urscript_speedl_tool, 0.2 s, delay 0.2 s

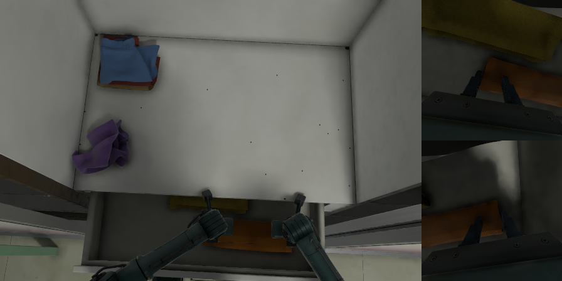R 246 1258 66, 7 100 1, 100 -7 -5, 43. L 20 1259 78, 2 100 2, 100 -1 -5, 44. Base. Camera 1916, 1 96 27, 100 -1 0

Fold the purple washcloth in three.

speedl(in_tool([0.001, 0.020, -0.010, -0.14, -0.04, -0.01]), a=5) # right
rq_move(121) # right
speedl(in_tool([-0.003, -0.024, -0.009, 0.01, 0.00, 0.00]), a=5) # left
rq_move(121) # left
set_base([0.000, 0.000, 0.00])
